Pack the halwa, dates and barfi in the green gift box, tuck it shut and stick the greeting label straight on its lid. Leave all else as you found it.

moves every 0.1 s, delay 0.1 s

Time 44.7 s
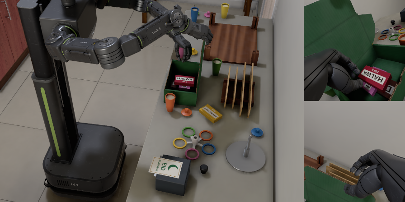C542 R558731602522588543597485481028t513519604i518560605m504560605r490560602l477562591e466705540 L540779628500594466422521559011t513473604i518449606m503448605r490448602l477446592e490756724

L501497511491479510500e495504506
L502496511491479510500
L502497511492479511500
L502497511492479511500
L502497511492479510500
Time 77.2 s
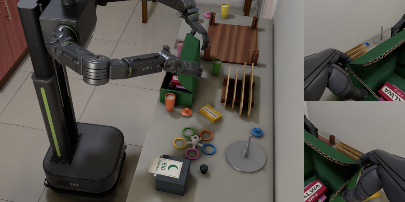C542 R544765586508587549599489504051t513508604i518571605m503571605r490572602l477573592e455713526 L556765633484587453414510550051t512492605i518429605m504429605r490429602l477427592e495739722

R477512507494501494500t500510500i500495500m500497500 L477513505502500492500t501492500i500504500m500502500
R478513506494501493500t501515499i500492500m500496500r500494500l500495500 L478513505502500491500t501487499i500507500m500503500r500505500l500504500
R480512506494500492500 L480513505501499491500t501486498i500508499m500503499
R484510504495500493500t501508499i500492500m500496500r500494500l500494500 L484510504501499492500t501489498i500509499m500505499r500504500l500504500
R488507503497500494500t501503499i500494499m500495499r500493500l500493500 L488507503500500494500t501495499m500505499r500506500l500506500
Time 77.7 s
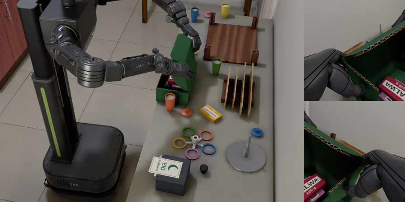C542 R536770588516589542598481504033t512520604i518565606m503566605r490565602l477567592e450714523 L548770635495589455415520549035t512481604i518434605m504433605r490434602l477433592e491740730

R493504502t501501500m500496500r500493500l500493500 Lt501499500m500504500r500506500l500506500
R496502501499500498500t501500500m500497500 Lt501501501r500505500l500505500
R498501501t501499500i500498500 L498501500500500499500t501502501i500502500m500501501r500503500l500503500
Rr499498500l500499500 Lr500502500l500502500
Rt501499500l500499500 Lt501501500
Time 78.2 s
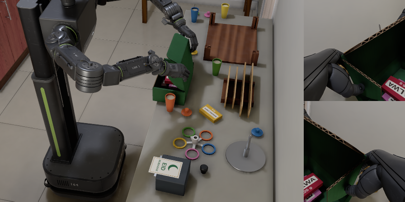C542 R534771588520590540597477505030t512520604i518562605m503561605r490558602l477559592e449717521 L546771636498589455416523549031t512481604i518437605m504438605r490441602l477440592e489741732

Rt501499501r500499500 Lt501501500i500501500
Rt501499501i500499500 Lt501501500
hold
Rt501499500 Lt501501500
R500499501502501500500m500501500 L499499499499499501500
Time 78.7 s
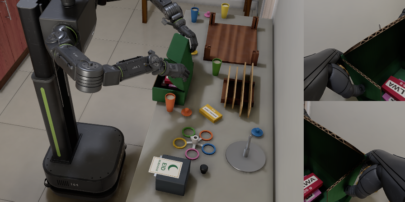C542 R534771588520590540597477505031t512518604i518562605m503561605r490556602l477559592e449717521 L546771636498589455416523549033t512483604i518437605m504438605r490442602l477440592e489741732

R500499502504502500500 L499499499497499502500
R501499503508503500500t501501500m500500501l500499500 L499499497493498504500
R502498505512504500500m500499500 L500498496489496506500
R502498507516505500500t501497500i500503500m500502500r500502500l500503500 L500498494486495507500
R502498508518506500500t502502500i500498500m500499500r500499500l500499500 L500498493484494508500t502498500i500501500
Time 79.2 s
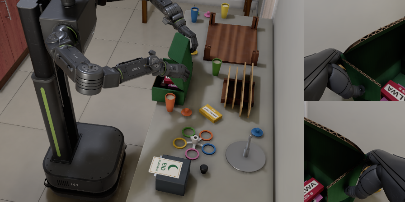C542 R535771589521586547597477499032t511517604i518562605m503561605r490557602l477558592e448720520 L546771635496585448414523545033t511484604i518437605m504438605r490442602l477440592e489742733

R502498507518506500500t503509499i500495500m500497500r500499500l500499500 L499498493484494509500t502492499i500504500m500502500
R502498507517506500500t503511498i500493499m500496499 L499498494485495508500t503485497i500508499m500504499
R502498506514505500500t503510498i500494499m500497499r500499500 L499498495488496507500t504479495i499511498m500505499
R501498504510504499500t502510498i500493498m500497499r500498500l500498500 L499498496491497504500i500510498m500504499
R500499503506502499500t502509499i500493499 Lt502486496i500512497m500505499r500504500l500504500
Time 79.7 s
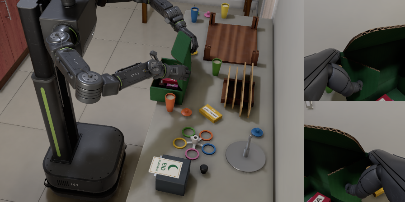C542 R536770592524573563597479487024t511522603i518558605m503558604r490556602l477558592e447728519 L546770632491573432408521534017t513472602i517443605m504442604r490442602l477440592e488747733

Rt501510498m500498500 L498499498497499501500t500491498i500513497m500505499r500505500l500505500
Rt501508498i500495499m500498500r500499500l500498500 Lm500505499r500505500l500505500
Rt500505499r500498500 Lt499495499i500507498m500503500r500504500l500504500
Ri500495499l500498500 Lt499500500i500503500r500504500l500504500
Rm500499500r500498500 Lt499502501i500501500m500500501
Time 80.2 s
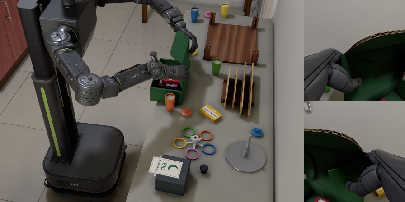C542 R537770593526571566597479485016t512526603i518555604m503555604r490553602l477555592e447730519 L546770631491570429408521532005t513467602i517450603m504448603r490448602l477447592e487748733

Rl500499500 Lt499501501i500502500r500502500l500502500
Rt501505499m500499500r500499500l500499500 Lt499498500m500501501r500502500l500502500
Rt501506499m500499500r500499500l500499500
Lt500495499i500504499m500502500r500502500l500502500
Rm500499500l500499500 Li500505499
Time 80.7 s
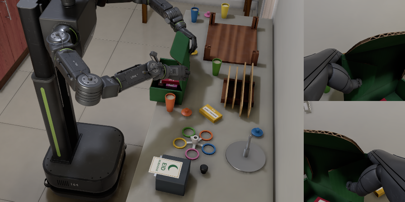C542 R537770593526571566597479485015t511527603i518554604m503554604r490551602l477553592e447730519 L546770631491570429408521532008t512470603i517449604m504449605r490452602l477450592e487748733

Ri500495499m500499500r500499500
Rl500499500 Lt499496499i500505499m500501500r500501500l500501500
Rt500506498m500499500r500499500 Li500505499m500502500r500501500l500501500
Rr500499500l500499500 Lt499495499l500502500
Rm500499500 Li500505499r500502500
